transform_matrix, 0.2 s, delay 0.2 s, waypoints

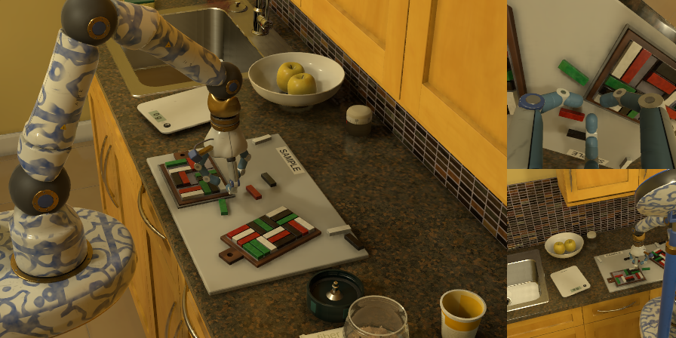R 447 71 40, 0 0 -100, 2 100 0, 28, tips 0 -22 132, 19 11 132, -19 11 132. Base. Camera 12 -1372 1056, 27 79 -54, 94 -33 -1
matrix: -1.000 0.020 -0.001 0.447 0.020 1.000 -0.003 0.071 0.001 -0.003 -1.000 0.040; gripper: 0.028; thumb: 0.000 -0.022 0.132; index: 0.019 0.011 0.132; middle: -0.019 0.011 0.132
base: 0.000 0.000 0.000

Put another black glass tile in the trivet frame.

matrix: -1.000 0.031 -0.001 0.498 0.031 1.000 -0.004 -0.001 0.001 -0.004 -1.000 0.045; index: 0.018 0.011 0.132
